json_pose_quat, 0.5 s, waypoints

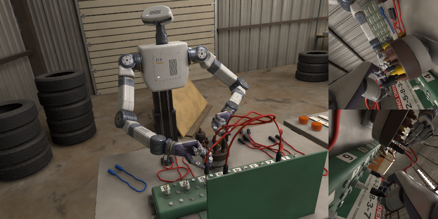R 733 -23 151, 96 25 -15, -24 97 10, 13, tips 15 31 124, 24 59 125, 7 59 125, -10 43 56, -22 42 51. L 574 143 172, 99 -9 -14, 7 99 -11, 13, tips 15 -31 124, 24 -58 125, 6 -59 125, -10 -43 56, -22 -42 51. Base. Camera 1391 -294 674, -91 18 -37, 23 97 -9
{"right": {"position": [0.733, -0.023, 0.151], "rotation": [0.642, -0.060, 0.755, 0.116], "gripper": 0.013, "thumb": [0.015, 0.031, 0.124], "index": [0.024, 0.059, 0.125], "middle": [0.007, 0.059, 0.125], "ring": [-0.010, 0.043, 0.056], "little": [-0.022, 0.042, 0.051]}, "left": {"position": [0.574, 0.143, 0.172], "rotation": [0.653, -0.008, 0.755, -0.065], "gripper": 0.013, "thumb": [0.015, -0.031, 0.124], "index": [0.024, -0.058, 0.125], "middle": [0.006, -0.059, 0.125], "ring": [-0.010, -0.043, 0.056], "little": [-0.022, -0.042, 0.051]}, "base": [0.000, 0.000, 0.000]}

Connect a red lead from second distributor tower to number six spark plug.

{"right": {"position": [0.734, -0.024, 0.133], "gripper": 0.000, "thumb": [0.018, 0.048, 0.118], "index": [0.022, 0.051, 0.122], "middle": [0.006, 0.051, 0.121], "ring": [-0.011, 0.043, 0.056], "little": [-0.021, 0.041, 0.052]}, "left": {"position": [0.574, 0.144, 0.163], "rotation": [0.653, -0.008, 0.754, -0.064], "gripper": 0.000, "thumb": [0.018, -0.048, 0.118], "index": [0.022, -0.049, 0.122], "middle": [0.006, -0.051, 0.122], "ring": [-0.010, -0.044, 0.055], "little": [-0.021, -0.042, 0.051]}}
